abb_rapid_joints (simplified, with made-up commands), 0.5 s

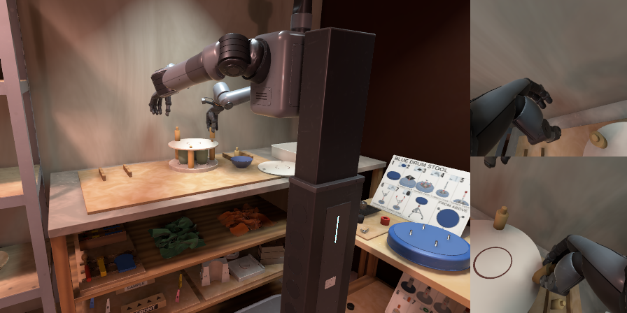R joints 73 31 -85 90 39 -74 95, 642 16 996, 2 -1 -100, 99 -16 2, 19, tips 16 28 123, 25 63 125, 6 65 125, -14 58 121. L joints 62 40 -52 70 38 -72 60, 769 229 1075, 2 1 -100, -94 -34 -2, 49, tips 17 -14 123, 27 -80 124, 6 -79 124, -16 -80 121. Torso joints 757. Base. Camera -695 681 1240, 83 -50 -25, -51 -86 2
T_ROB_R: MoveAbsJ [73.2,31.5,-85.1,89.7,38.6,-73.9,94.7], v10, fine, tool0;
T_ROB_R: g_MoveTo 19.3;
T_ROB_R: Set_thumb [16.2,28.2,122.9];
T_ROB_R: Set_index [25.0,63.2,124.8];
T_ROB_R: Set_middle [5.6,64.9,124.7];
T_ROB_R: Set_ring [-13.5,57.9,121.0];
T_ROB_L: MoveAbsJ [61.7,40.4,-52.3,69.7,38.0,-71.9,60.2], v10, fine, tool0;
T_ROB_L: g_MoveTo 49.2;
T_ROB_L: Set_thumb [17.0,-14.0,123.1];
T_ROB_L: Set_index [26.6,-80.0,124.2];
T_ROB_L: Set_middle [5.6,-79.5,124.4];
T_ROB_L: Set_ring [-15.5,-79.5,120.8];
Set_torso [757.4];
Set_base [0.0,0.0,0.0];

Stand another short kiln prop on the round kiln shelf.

T_ROB_R: MoveAbsJ [72.3,31.0,-85.6,88.7,37.2,-72.6,95.4], v20, fine, tool0;
T_ROB_R: g_MoveTo 4.4;
T_ROB_R: Set_thumb [19.1,46.4,117.1];
T_ROB_R: Set_index [24.0,51.2,120.9];
T_ROB_R: Set_middle [5.6,57.8,122.6];
T_ROB_R: Set_ring [-13.7,57.9,121.0];
T_ROB_L: Set_thumb [17.2,-14.0,123.1];
T_ROB_L: Set_index [26.4,-80.0,124.2];
T_ROB_L: Set_ring [-15.7,-79.7,120.8];
Set_base [-0.2,0.0,0.0];
